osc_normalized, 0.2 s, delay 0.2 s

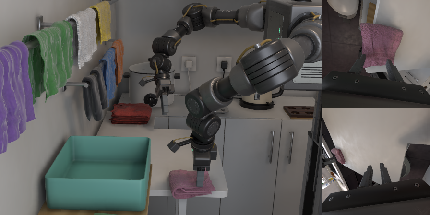R 508 -167 95, -11 56 -82, 17 -80 -57, 22. L 398 323 53, 0 -35 -94, 0 -94 35, 58. Base. Camera 497 1540 645, 2 -95 -30, -100 -2 1

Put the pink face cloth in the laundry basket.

[0.000, 0.000, 0.000, 0.000, 0.000, 0.000, 0.61, -0.031, 0.068, -0.012, -0.183, -0.005, -0.001, -0.20, 0.000, 0.000, 0.000]
